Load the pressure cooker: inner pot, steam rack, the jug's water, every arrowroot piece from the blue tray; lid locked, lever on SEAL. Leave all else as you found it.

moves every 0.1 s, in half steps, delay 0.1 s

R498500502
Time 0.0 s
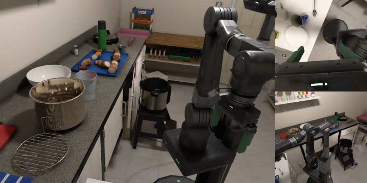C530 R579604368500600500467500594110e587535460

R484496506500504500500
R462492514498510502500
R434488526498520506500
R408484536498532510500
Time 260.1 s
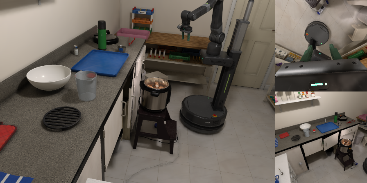C530 R624630738519597515437500578052e686531770

B511461500
B509469500
B507477500
B504486500
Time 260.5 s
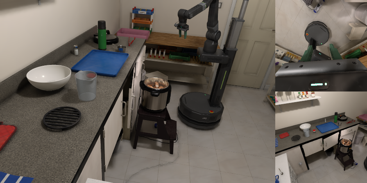C530 R622630755519597515437500578052e683531784

B502495500
B505499500
B512500500
B522499500
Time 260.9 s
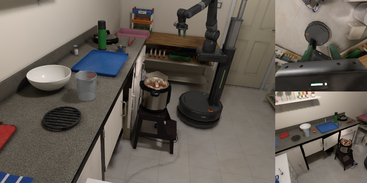C530 R620630757519597516437500578052e681531786

B531498500
B539497500
B546497500
B552497500
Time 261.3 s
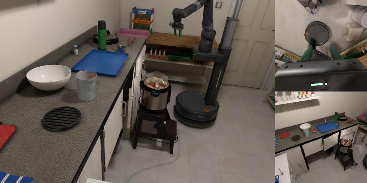C530 R606630759519597516437500578052e664531789

B557497500
B561497500
B565496500
B567496500
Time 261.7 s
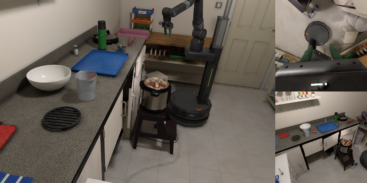C530 R580630763519597516437500578052e638531793

B568496500
B568496500
B566496500
B563497499
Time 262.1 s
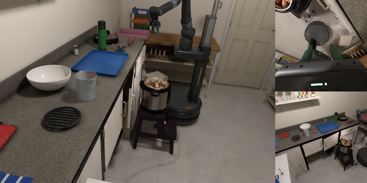C530 R549630768519597516437500578052e608531798

B560497499
B555497500
B549497500
B542498500
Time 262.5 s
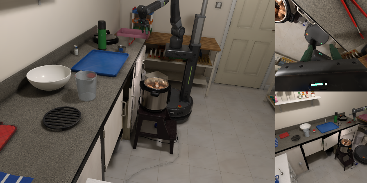C530 R523631773519597516437500578052e583531802

B534498500
B526498500
B518499500
B509500500
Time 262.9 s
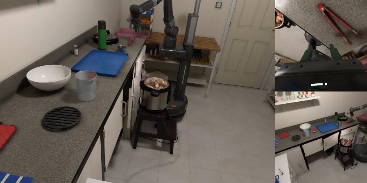C530 R510630775519597516437500578052e571531804

hold
hold
hold
hold
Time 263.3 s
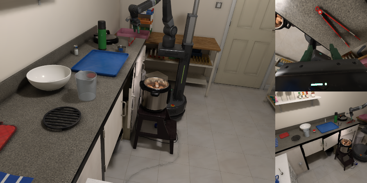C530 R509630775519597516437500578052e571531804

hold
hold
R498498504
R478494510498496502500
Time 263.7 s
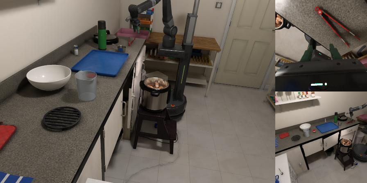C530 R509630775519597516437500578052e570531804

R450488516498492502500
R418482524496484504500
R394478533494476506500
R380474539492470508500
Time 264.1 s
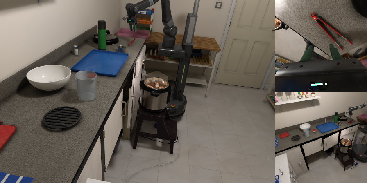C530 R494627779516598515430500572052e562534803

R374472539490464510500
R370472539488458510500
R370472539488456508500
R372472537488458508500
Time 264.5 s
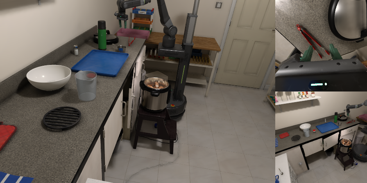C530 R466622787506599510413501549052e547542804

R374472535486462508500
R384474535488470506500
R398476530492476504500
R426482522496484502500
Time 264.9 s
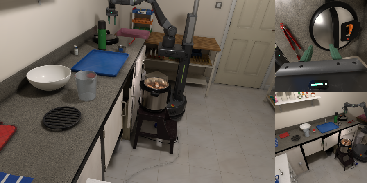C530 R439616794501600502403501525052e528556806

R452488514498492502500
R478492508
hold
hold
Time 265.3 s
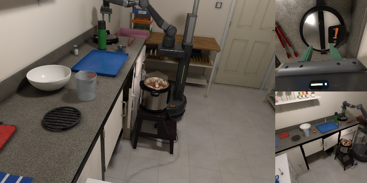C530 R429614797500600500402500519052e521563806

hold
hold
hold
R496522498
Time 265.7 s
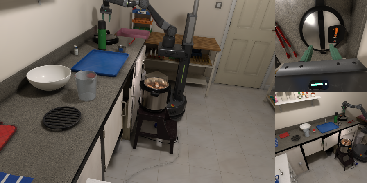C530 R429614797500600500402500519052e521563806

R492546494
R494562496
R498568500
R502572502
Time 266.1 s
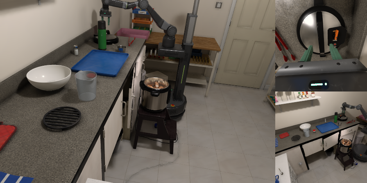C530 R427625796500600501402500519052e520565805

R502572502
R502566502
R502558502
R504544502
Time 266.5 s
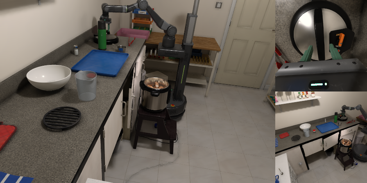C530 R427641796500600500402500519052e518567805

R504530502
R502514500
hold
R502498502
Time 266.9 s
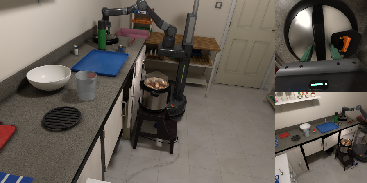C530 R427647795500600500402500519052e518568804

R504498502498500500460
R502498502498500500460
R502496502500500500460
hold
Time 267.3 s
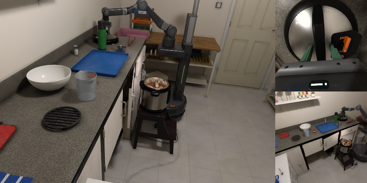C530 R427647796500600500402500519052e518568805

R502498502500500500460
R502498502500500502474
hold
hold
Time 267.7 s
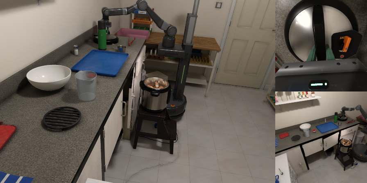C530 R427646795500600500402500519026e518568805

hold
hold
R502476502
R502454502
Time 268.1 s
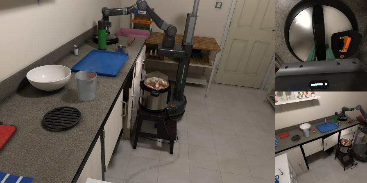C530 R427646796500600500402500519026e518568805

R504434502
R512426500
R534434494500498502500
R560452490500496502500
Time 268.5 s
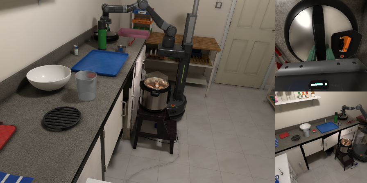C530 R429634795500600500402500519026e522562805

R588468484500494502500
R608476479500494500500
R618488475500494500500
R618496475500494500500
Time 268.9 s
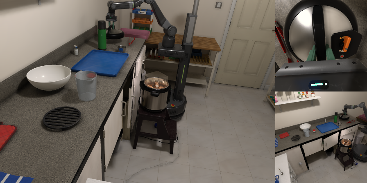C530 R449630791500600500401500515026e541545806

R618502473500492500500
R618504469500492500500
R618506465500492500500
R616506461500490500500
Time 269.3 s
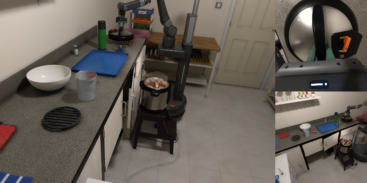C530 R475632784500600500400500509026e560535807

R612506453500490500500
R606506445500492500500
R600504436500490500500
R596500428500490500500
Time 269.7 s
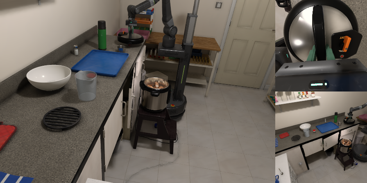C530 R499636773500600500400500502026e574530806

R592496422498490500500
R588494418498490500500
R586490414500490500500
R584490412500490500500
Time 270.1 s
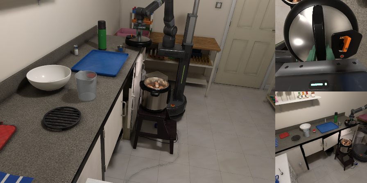C530 R520636755500600500400500494026e582528803

R580488410498490500500
R580488408498490500500
R578490406500490502500
R576494404500488502500
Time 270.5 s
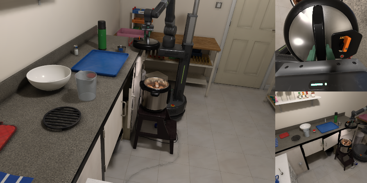C530 R538636735500600500401500487026e587529797

R574504404498488500500
R570514404498490500500
R560530404500490500500
R550546404500490500500
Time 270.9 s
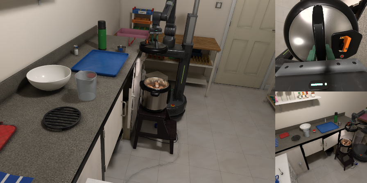C530 R554639714500600500402500478026e590534783

R538564410498492500500
R526576418498492502500
R516586428500492502500
R510594436500492500500
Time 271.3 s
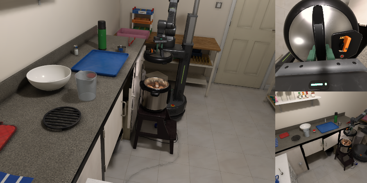C530 R562655695500600500404500472026e591546764

R502602446500494500500
R498606456500494500500
R494604466
R492596474498496502500
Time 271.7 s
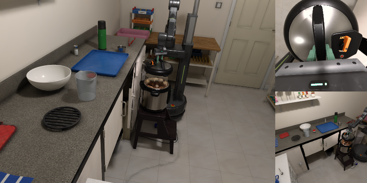C530 R563679684501600500406501467026e589562747

R492578484
R496558492
R496542496500500500500
R496530500
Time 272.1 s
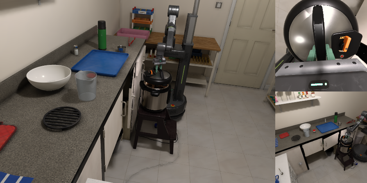C530 R562697681500600500406500465026e588572740

R498512502
hold
hold
R498492502500500502500
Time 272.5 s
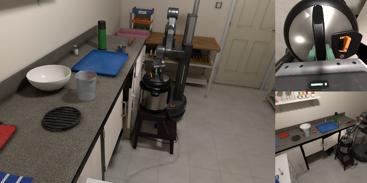C530 R562700681501600500406501465026e587574739

hold
hold
R500502500
R500514500
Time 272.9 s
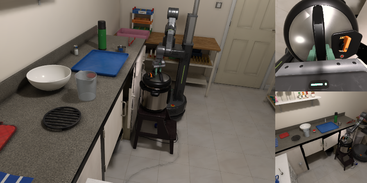C530 R562701680500600500406500465026e587574738

R500518502
R500512502498500502500
R500512502
R500512502
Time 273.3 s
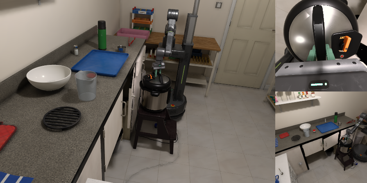C530 R562706680500600500406500465026e587578736

R498510502
R500508502
R502504500
hold
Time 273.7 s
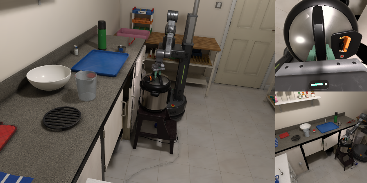C530 R561709681500600499406500465026e587579735

hold
R502498500500506500500
R502498500500512500500
R502496500500518500500
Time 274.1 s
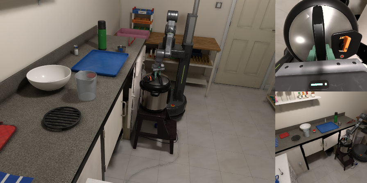C530 R561709681500600499405500468026e587579735

R502496500500524500500
R502496500500530500500
R502496500500532500500
R502496500500532500500
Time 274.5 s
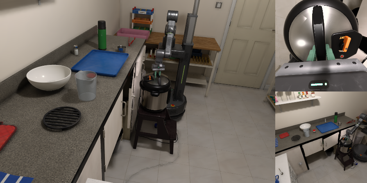C530 R561709681500600499401500487026e587579735

R502496500500532500500
R502496500500532500500
R502496500500530500500
R502496500500526500500
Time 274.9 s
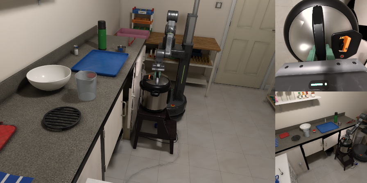C530 R561709681500600500400500509026e587579735

R502494500500522500500
hold
hold
R502490500500506502500
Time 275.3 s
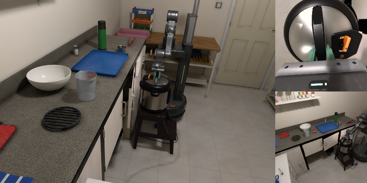C530 R561709681500600500402500518026e587579735

R502486500500502502500
R502484500
R502480500
hold
